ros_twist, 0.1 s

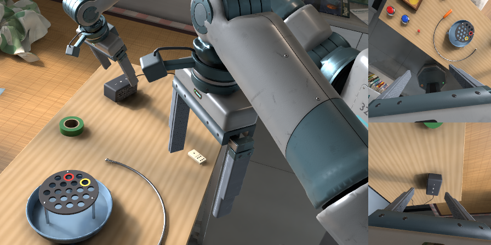R 406 -631 92, -44 -17 -88, 36 -93 0, 102. L 522 -35 306, 0 0 -100, 0 -100 0, 128. Camera 793 316 755, -43 -65 -63, -88 47 12

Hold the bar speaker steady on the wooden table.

right_twist: {linear: {x: -0.004, y: -0.005, z: -0.005}, angular: {x: 0.00, y: 0.00, z: 0.00}}
right_gripper: {position: 0.102}
left_twist: {linear: {x: 0.000, y: 0.000, z: 0.000}, angular: {x: 0.00, y: 0.00, z: 0.00}}
left_gripper: {position: 0.128}
